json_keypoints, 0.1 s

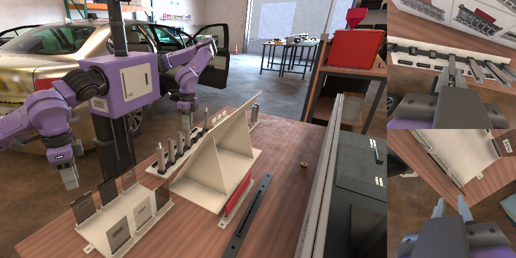R 320 -500 149, 0 0 -100, 81 -58 0, 30. L 405 -12 128, 0 0 -100, 2 -100 0, 17. Base. Camera 837 -738 537, -43 78 -45, 88 48 -1
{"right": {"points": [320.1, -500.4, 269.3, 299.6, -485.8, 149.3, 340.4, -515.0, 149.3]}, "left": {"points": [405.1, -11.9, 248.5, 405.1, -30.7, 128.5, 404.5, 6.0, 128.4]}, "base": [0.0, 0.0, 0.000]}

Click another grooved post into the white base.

{"right": {"points": [320.3, -500.1, 269.4, 299.7, -485.5, 149.4, 340.5, -514.6, 149.4]}, "left": {"points": [404.6, -11.2, 232.4, 404.4, -21.8, 112.4, 404.1, -1.8, 112.3]}}
